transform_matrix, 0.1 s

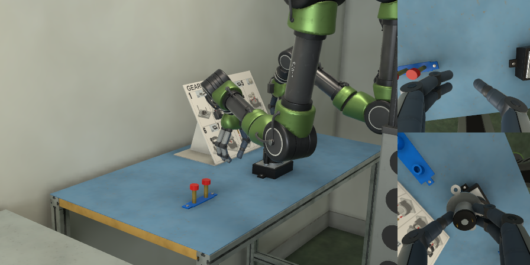R 443 -253 162, -1 0 -100, -89 46 1, 28, tips 0 -23 145, 12 22 146, -12 22 147. L 434 14 108, 0 0 -100, -22 -97 0, 34, tips 0 25 145, 12 -26 146, -12 -26 146. Base. Camera -541 1368 646, 61 -74 -27, -77 -64 1
right matrix: -0.458 -0.889 -0.008 0.443 -0.889 0.458 0.000 -0.253 0.003 0.007 -1.000 0.162; gripper: 0.028; thumb: 0.000 -0.023 0.145; index: 0.012 0.022 0.146; middle: -0.012 0.022 0.147
left matrix: 0.975 -0.222 0.004 0.434 -0.222 -0.975 0.000 0.014 0.004 0.000 -1.000 0.108; gripper: 0.034; thumb: 0.000 0.025 0.145; index: 0.012 -0.026 0.146; middle: -0.012 -0.026 0.146
base: 0.000 0.000 0.000

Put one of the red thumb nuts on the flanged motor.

right matrix: -0.304 -0.953 -0.006 0.429 -0.953 0.304 0.008 -0.214 -0.006 0.009 -1.000 0.156; gripper: 0.013; thumb: 0.000 -0.010 0.141; index: 0.012 0.012 0.143; middle: -0.012 0.013 0.144
left matrix: 0.999 -0.032 0.003 0.436 -0.032 -0.999 0.000 0.063 0.003 0.000 -1.000 0.104; gripper: 0.030; thumb: 0.000 0.022 0.144; index: 0.012 -0.024 0.146; middle: -0.012 -0.024 0.146
